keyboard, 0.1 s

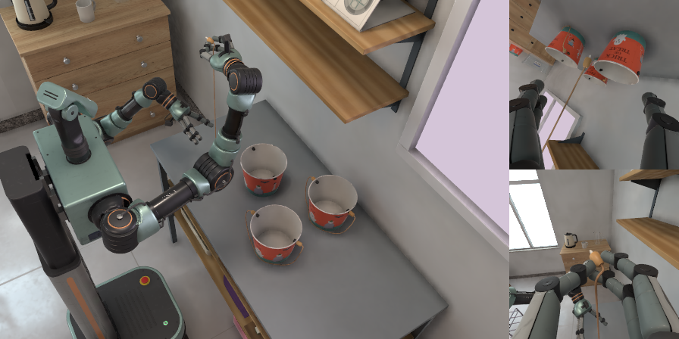R -95 884 1198, -44 17 88, 89 0 45, 0, tips 0 -6 144, 12 17 149, -12 -2 142. L -137 1305 1245, 76 49 -43, 25 38 89, 126, tips 0 75 146, 12 -74 147, -12 -74 147. Base. Camera 1576, 3 77 63, 100 -4 0

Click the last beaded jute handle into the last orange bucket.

-
